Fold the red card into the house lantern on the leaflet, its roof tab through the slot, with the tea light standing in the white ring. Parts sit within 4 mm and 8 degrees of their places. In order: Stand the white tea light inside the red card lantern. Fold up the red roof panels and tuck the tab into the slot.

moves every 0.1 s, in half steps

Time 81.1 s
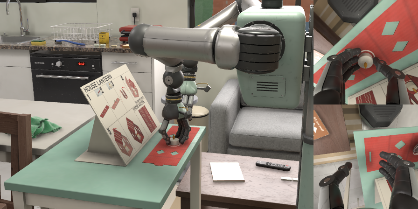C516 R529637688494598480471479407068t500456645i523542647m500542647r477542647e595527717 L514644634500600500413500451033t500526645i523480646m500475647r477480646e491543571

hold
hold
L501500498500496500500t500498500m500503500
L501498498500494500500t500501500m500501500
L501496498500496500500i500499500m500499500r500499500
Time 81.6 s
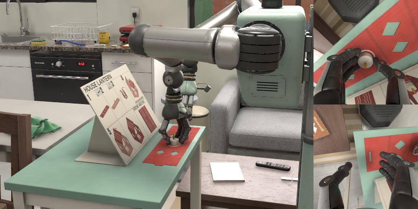C516 R529637688494598480471479407068t500456645i523542647m500542647r477542647e595527717 L514644635500600500414500449034t500526645i523480646m500475647r477480646e491543571

L502492497t500501500
R503498499496500502500 L502478497t500501500i500498500m500499500r500498500
R503498499492500502500 L500458496500498500500t500502500i500498500m500499500r500498500e498468496
R504500500489500502500 L497434486503490499500t500505500i500493500m500495500r500493500e494440484
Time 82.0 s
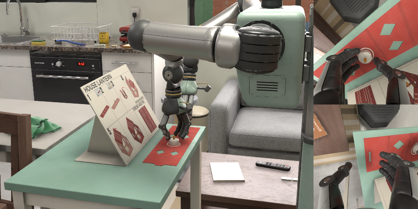C516 R529637688493597476471475408068t500456645i523542647m500542647r477542647e597528717 L514638634500600500415500447037t500528645i523478646m500474647r477478646e490540570

R504500500488500504500 L492420469506482499500t500508499i500490500m500492499r500489500e481434459
R504498500485500505500 L483444437507474497500i500490500r500490500e460466425
R503498502484500506500 L476480411508468495500r500493500e451496402
R503500502484500506500 L471498401509464494500t500502500i500496500m500499500
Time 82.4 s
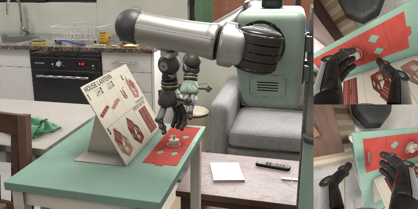C516 R530637689489593465472464411068t500456645i523542647m500542647r477542647e603532718 L509628620502600506428505431051t500535645i523468646m500466646r477468647e483531555

R505500503484500506500 L470504398509464494500
R506500502485500505500 L474512400509464494500
R505500503486500503500 L474518400507464493500
R503498502489500502500 L473526402508464491500e488526371
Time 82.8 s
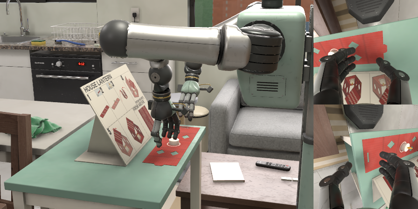C516 R531638689486588455474453416068t500456645i523542647m500542647r477542647e607536718 L503631599504599514450514415051t500535645i523467646m500467647r477467647e475536527

R503498499491500503500e504508500 L472530406508464491500e500538374
L477528417505470492500e507544386
R503500499 L483522430504476493500e513532406
L490510460502484497500e508512446
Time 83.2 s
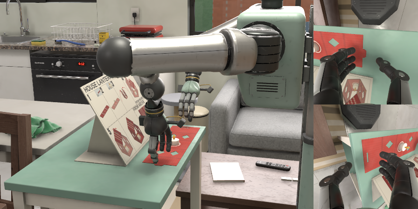C516 R531638689485587452474450417068t500456645i523542647m500542647r477542647e609538718 L498637583506598519470520407051t500535645i523467646m500467647r477467647e476544502

R503498499e493492500 L497504486501494498500e503502485
L501500498
hold
hold
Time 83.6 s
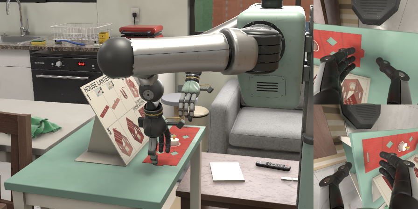C516 R531638690485587452474450417068t500456645i523542647m500542647r477542647e608538718 L498637582507598519471521407051t500535645i523467646m500467647r477467647e477544500

hold
hold
R503498495
hold
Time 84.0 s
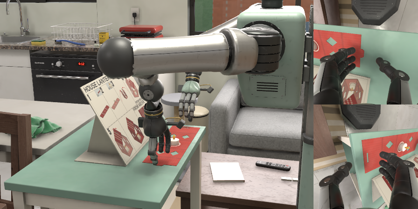C516 R531638689485587452474450417068t500456645i523542647m500542647r477542647e609538718 L498637582507598519471521407051t500535645i523467646m500467647r477467647e477544500

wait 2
Lt500496501i500501501m500501501r500501501
Lt500481504i500505503m500507503r500507503
Lt500459502i500515508m500515508r500515508
Lt500441492i500521508m500521508r500521508
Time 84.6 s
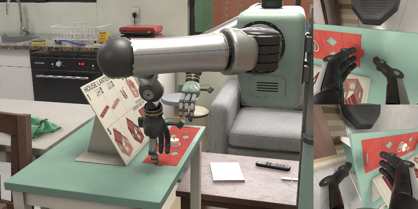C516 R531638689485587452474450417068t500456645i523542647m500542647r477542647e609538718 L498637582507598519471521407033t500521649i523470650m500471650r477471650e477544500

Lt500440482i500519505m500519505r500519505
Lt500456481i500513501
Lt500473484i500506500r500508499
Lt500487491i500503499m500510499r500505499
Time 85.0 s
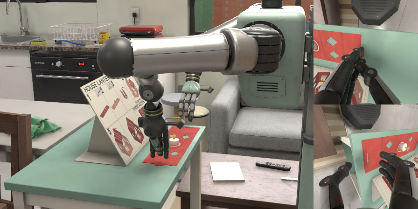C516 R531638689485587452474450417068t500456645i523542647m500542647r477542647e609538718 L498637582507598519471521407000t500481644i523488655m500471658r477489656e477544500

Lt500492493i500511491m500524490r500506492
Lt500506498i500508476m500524475r500505476
Lt500514500i500501461m500518458r500498460
Lt500517500i500491462m500513457r500492465
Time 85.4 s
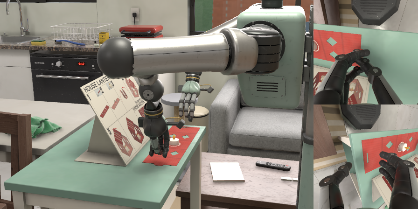C516 R531638689485587452474450417068t500456645i523542647m500542647r477542647e609538718 L498637582507598519471521407000t500482640i523500633m500473646r477499633e477544500

Lt500519503i500490479m500514464
Lt500511501m500507480
Lt500507501i500496497m500500494r500496497
Lm500500498r500498496
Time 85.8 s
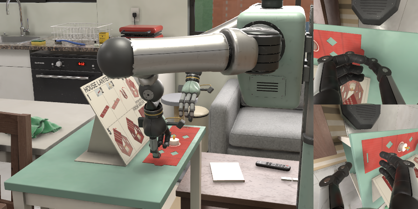C516 R531638689485587452474450417068t500456645i523542647m500542647r477542647e609538718 L498637582507598519471521407000t500500643i523490611m500486610r477490612e477544500

Rt500505501i500499501m500499501r500499501 Lt500502501m500501499
Rt500524504i500492505m500492505r500492505 Lt500500501m500501499
Rt500546503i500480508m500480508r500480508
Rt500564493i500473507m500473507r500473507 Lm500501499
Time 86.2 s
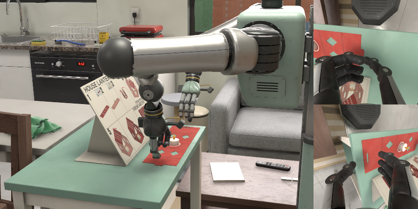C516 R531638689485587452474450417046t500473649i523536651m500536651r477536651e609538718 L498637582507598519471521407000t500501644i523489608m500487609r477489608e477544500

Rt500566481i500473504m500473504r500473504
Lt500499501m500501499
hold
Rt500519487i500494499m500489499r500494499 Lm500501500
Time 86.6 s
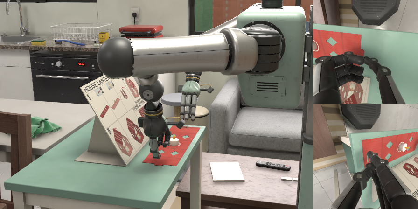C516 R531638689485587452474450417000t500519644i523511656m500530658r477511656e609538718 L498637582507598519471521407000t500501645i523489608m500488608r477489608e477544500

Rt500508493i500491492m500475490r500491492 Lt500499500
Rt500493499i500495475m500476475r500495475
Rt500482501i500499460m500481458r500499460
Rt500482501i500509462m500486457r500509462
